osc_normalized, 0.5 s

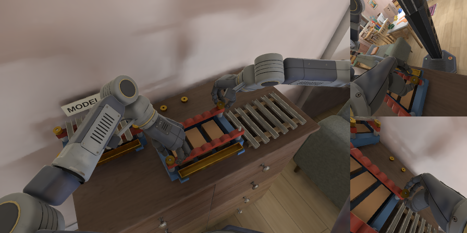R 475 -150 1023, 0 0 -100, 100 8 0, 15, tips 12 31 123, 26 69 126, 5 52 119, -10 43 56, -22 41 51. L 392 109 1041, 0 0 -100, 79 62 -1, 28, tips 12 -27 124, 24 -70 126, 6 -69 125, -10 -40 63, -22 -40 57. Base. Camera 115 223 1588, 56 -28 -78, -53 -85 -7

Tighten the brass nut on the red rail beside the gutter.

[0.011, 0.011, 0.145, -0.004, -0.003, 0.051, 0.20, 0.010, -0.040, 0.003, -0.016, 0.022, -0.005, 0.005, 0.123, 0.029, 0.003, -0.009, 0.045, 0.000, -0.007, 0.024, 0.292, -0.114, 0.165, 0.001, 0.003, 0.375, 0.25, 0.013, -0.016, -0.002, -0.006, -0.006, -0.002, 0.000, 0.000, 0.000, 0.000, 0.000, 0.000, 0.000, 0.001, 0.023, 0.000, 0.000, 0.000]
